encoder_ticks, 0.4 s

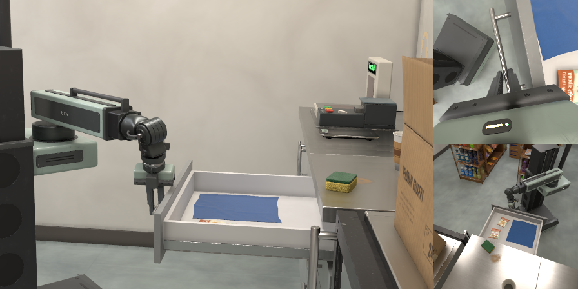R joints 87 38 12 -100 -131, 129 -509 27, 20 19 -96, 71 -71 1, 16. Torso joints 501. Camera -856 -1952 593, 63 75 -21, 77 -64 3
3041,38,2190,905,556,16,501

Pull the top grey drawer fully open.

3040,39,2188,904,551,32,501
